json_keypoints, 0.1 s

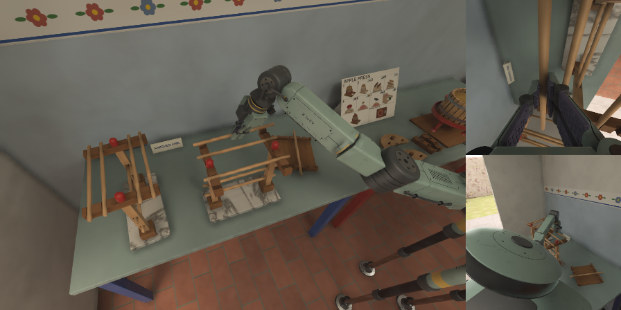R 859 391 1071, 37 19 -91, -90 33 -30, 11. Base. Camera 461 756 1590, 49 -42 -76, -65 -76 0
{"arm": {"points": [814.9, 368.1, 1180.1, 872.9, 386.1, 1075.4, 845.4, 396.0, 1066.4]}, "base": [0.0, 0.0, 0.000]}

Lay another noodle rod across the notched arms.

{"arm": {"points": [819.4, 367.5, 1172.7, 874.2, 385.8, 1067.0, 856.4, 392.6, 1060.8]}, "base": [0.0, 0.1, 0.000]}
